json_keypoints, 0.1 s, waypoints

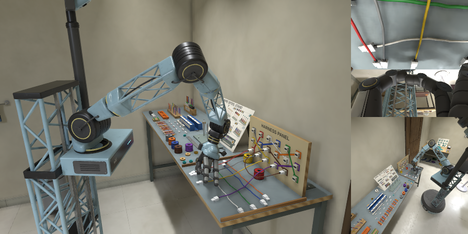R 522 196 48, -37 -21 -91, 40 -92 5, 0, tips 0 -17 163, 30 124 158, 0 0 149, -30 126 156. Base. Camera 555 -997 719, -12 95 -29, 99 11 -4
{"arm": {"points": [565.7, 221.2, 156.7, 517.8, 204.9, 47.5, 525.8, 186.6, 48.5], "thumb": [0.0, -17.2, 163.3], "index": [30.3, 124.0, 157.6], "middle": [0.0, -0.2, 149.4], "ring": [-30.3, 125.6, 155.6]}, "base": [0.0, 0.0, 0.000]}

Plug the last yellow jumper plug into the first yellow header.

{"arm": {"points": [570.2, 212.8, 149.9, 517.9, 207.6, 40.1, 532.8, 170.2, 42.2], "thumb": [0.0, -24.0, 158.2], "index": [30.3, 126.1, 155.8], "middle": [0.0, 22.2, 160.5], "ring": [-30.3, 124.6, 156.5]}}
